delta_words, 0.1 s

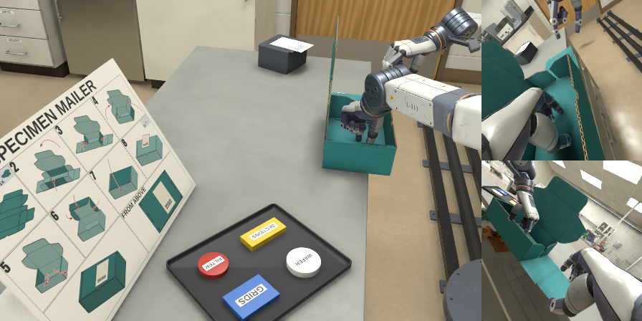R 403 524 1127, -43 89 -13, -85 -45 -26, 36, tips 15 12 125, 15 82 126, 6 44 74, -10 41 66, -21 39 60. L 286 577 905, -1 100 0, 10 0 -99, 22, tips 14 -22 124, 15 -74 125, 6 -44 74, -10 -40 66, -22 -40 59. Base. Camera 1374, 0 57 82, 100 0 0

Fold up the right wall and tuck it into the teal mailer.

R right 14 down 14 near 4 tipnear 2 cw 3 tipleft 9 open 1t500500500i500499500m500500500r501500500l501500501 L left 1 down 10 near 1 tipaway 0 close 3t501496500i500500500m500500500r500500500l500500500 B500500500
